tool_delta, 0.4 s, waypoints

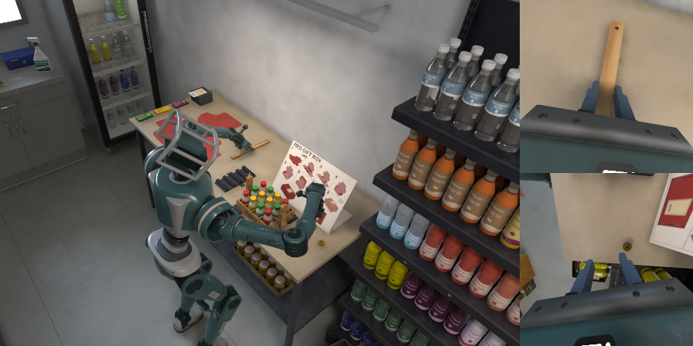R 262 1308 1179, 0 100 0, 53 0 85, 45. L -20 1461 1938, 50 76 41, 63 0 -78, 27. Base. Camera 2331, 2 65 76, 100 -3 0

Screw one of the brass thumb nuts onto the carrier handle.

R463561591501500511500 L521559384479500524475 B500500500
